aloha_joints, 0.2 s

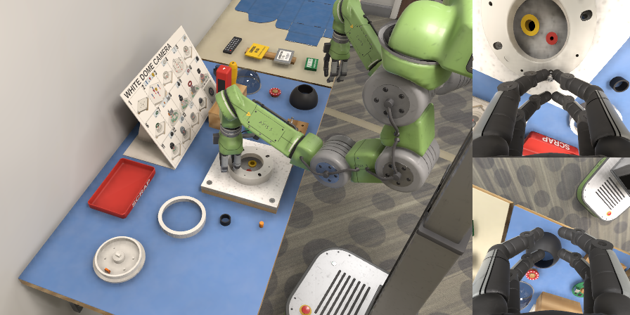R joints 26 -15 46 85 111 158 -46, 408 -358 128, 0 1 -100, -66 75 1, 19, tips 18 -18 146, 18 17 146, -18 18 146, -18 -18 146. L joints -2 -21 64 57 43 -121 -4, 483 180 81, 5 -2 -100, -68 74 -5, 2, tips 18 8 147, 18 -10 148, -18 -6 147, -18 8 146. Torso joints 828. Base. Camera -27 900 1042, 38 -57 -72, -82 -57 2
[-0.029, -0.363, 1.122, 1.003, 0.748, -2.114, -0.070, 0.01, 0.018, 0.008, 0.147, 0.018, -0.010, 0.148, -0.018, -0.006, 0.147, -0.018, 0.008, 0.146, 0.457, -0.263, 0.810, 1.483, 1.941, 2.763, -0.805, 0.15, 0.018, -0.018, 0.146, 0.018, 0.017, 0.146, -0.018, 0.018, 0.146, -0.018, -0.018, 0.146, 0.828, 0.000, 0.000, 0.000]

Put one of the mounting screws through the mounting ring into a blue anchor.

[-0.027, -0.361, 1.124, 1.001, 0.749, -2.116, -0.070, 0.05, 0.018, 0.009, 0.147, 0.018, -0.013, 0.148, -0.018, -0.009, 0.147, -0.018, 0.011, 0.146, 0.333, -0.295, 0.793, 1.535, 1.932, 2.774, -0.735, 0.16, 0.018, -0.018, 0.146, 0.018, 0.018, 0.146, -0.018, 0.018, 0.146, -0.018, -0.018, 0.146, 0.828, 0.000, 0.000, 0.000]
